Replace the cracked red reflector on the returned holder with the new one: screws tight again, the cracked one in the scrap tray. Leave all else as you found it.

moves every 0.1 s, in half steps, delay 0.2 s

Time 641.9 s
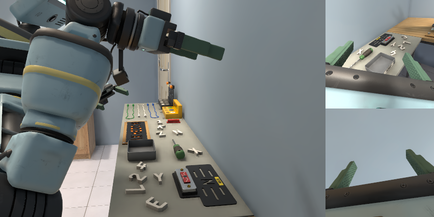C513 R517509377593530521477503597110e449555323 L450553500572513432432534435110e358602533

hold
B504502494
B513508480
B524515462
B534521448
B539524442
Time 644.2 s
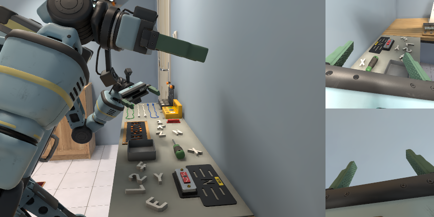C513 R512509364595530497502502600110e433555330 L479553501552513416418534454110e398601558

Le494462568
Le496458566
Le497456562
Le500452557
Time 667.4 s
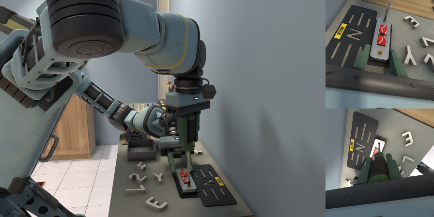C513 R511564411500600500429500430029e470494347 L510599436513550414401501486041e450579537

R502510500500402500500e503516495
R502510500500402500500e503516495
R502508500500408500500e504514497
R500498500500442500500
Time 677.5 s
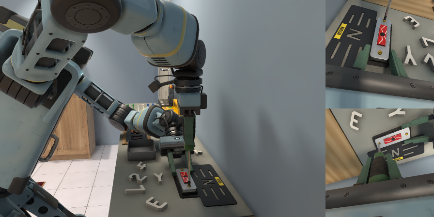C513 R511564412500600500490500600029e469485352 L510599437513550414401501485041e450579537

R501508496500392500500
R502508498498392500500
R502508498498394498500
R501508496500394498500
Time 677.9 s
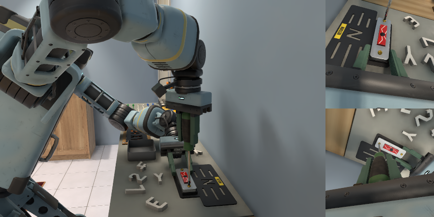C513 R511564411500600500422500562029e469489350 L510599437513550414401501485041e450579537

R501508496500394500500e502524487
R504508497500394500500e504524491
R504508497498394500500e505518495
R502508500500392498500
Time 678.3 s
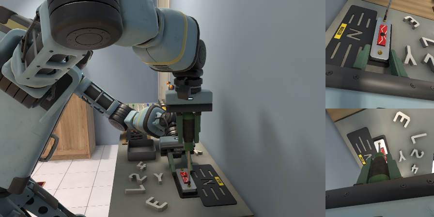C513 R511564411500600500401500488029e470492348 L510599437513550414401501485041e450579537

R502508500500392498500
R502508500498394500500
R504508499498394500500
R502508500500394500500e503516495
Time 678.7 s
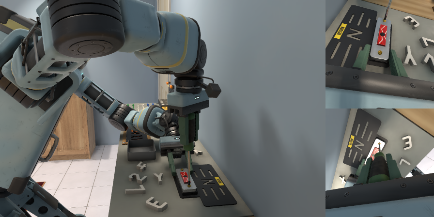C513 R511564411500600500440500420029e470494347 L510599437513550414401501485041e450579537

R502506500500400500500e503518495
R500498500500436500500
R500490500500484500500
R498488498500540500500
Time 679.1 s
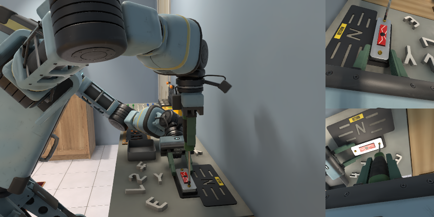C513 R512564411500600500512500401029e471496347 L510599437513550414401501485041e450579537

R498494498500582500500
R498498498500600500500
R498500498500604502500e498494500
R498500500502604502500
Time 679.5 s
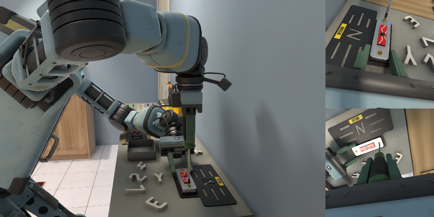C513 R512562411500600500489500401029e470495347 L510599436513550414401501486041e450579537

R500500500502604500500
R498500500502604500500
R496500501502604502500
R498498500502604502500e499492504
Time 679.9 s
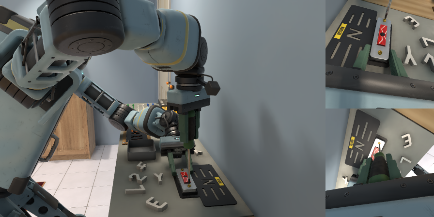C513 R511562411500600500422500438029e470493348 L510599436513550414401501486041e450579537

R498498500500604502500
R498500502500604500500
R498500502500604500500
R498500502502604502500e499488508
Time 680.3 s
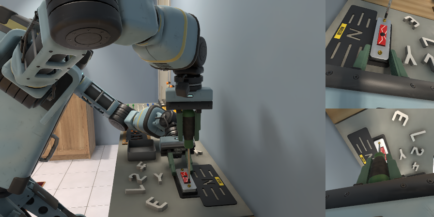C513 R511562411500600500401500512029e469490348 L510599436513550414401501486041e450579537

R500500502502606502500
R500500502500604500500
R501498504500604500500
R501500504502604500500e498484511
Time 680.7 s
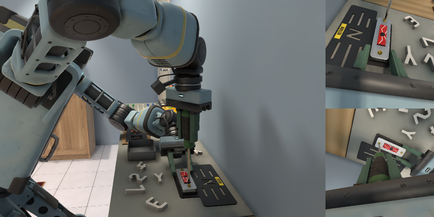C513 R511563411500600500440500580029e468487350 L510599436513550414401501486041e450579537

R502500502502604502500
R502500502502604502500
R502498502500604500500
R502498502500604502500
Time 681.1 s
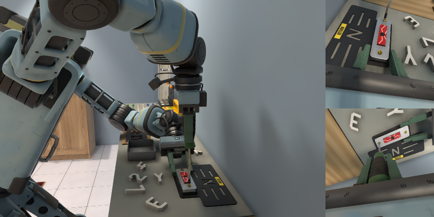C513 R511563412500600500515500599029e468482353 L510599436513550414401501486041e450579537

R502500502502604502500e497478517
R502500500500604502500
R502502500500596500500
R502508500500560500500e502492510
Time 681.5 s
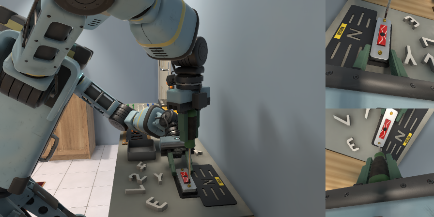C513 R511562412500600500581500559029e467476357 L510599436513550414401501486041e450579537

R500516500500522500500e509514494
R500514500e507512493
Re502504498
hold
